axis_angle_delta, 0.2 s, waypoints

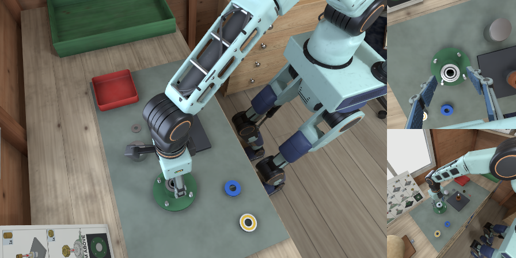R 596 184 104, 0 0 -100, 0 -100 0, 76. Base. Camera 651 424 748, -21 -48 -85, -93 35 3

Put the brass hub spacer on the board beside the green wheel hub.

position: -0.9 -2.1 4.0; rotation: -0.21 0.92 -0.34 0.1; gripper: 4.4
base: 0.0 0.0 0.0
